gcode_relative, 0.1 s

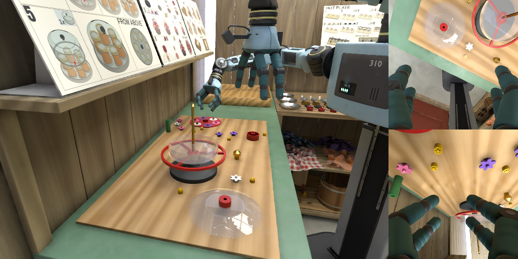R 488 -424 135, 46 51 -73, -74 67 0, 37, tips 19 -27 131, 19 26 131, -19 27 131, -19 -27 131. L 516 77 316, 0 0 -100, 0 -100 0, 112, tips 19 66 131, 19 -66 131, -19 -66 131, -19 66 131. Base. Camera 795 584 427, -22 -91 -36, -97 24 -1

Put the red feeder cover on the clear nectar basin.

T1 G91 G1 X-8.1 Y-20.6 Z-6.7 A-0.2 B-0.1 C-1.0 S36.7
